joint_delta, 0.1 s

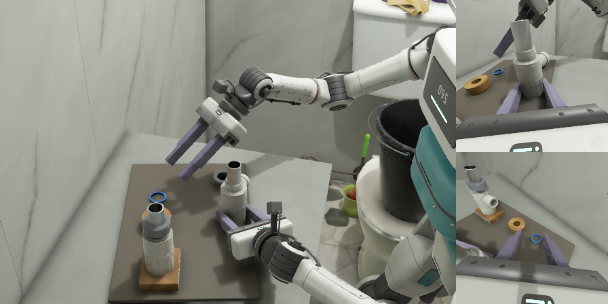R joints 48 23 -40 91 -140 64 10, 667 -76 102, 67 41 -62, 52 -85 0, 57. L joints 40 38 -61 93 -75 24 -56, 541 -9 27, 39 -87 -31, -91 -41 0, 54. Torso joints 346. Base. Camera 558 913 852, 0 -81 -58, -100 -1 2

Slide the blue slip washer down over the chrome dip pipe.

R501471488403491428464500 L500500500499501501500490 B500500500
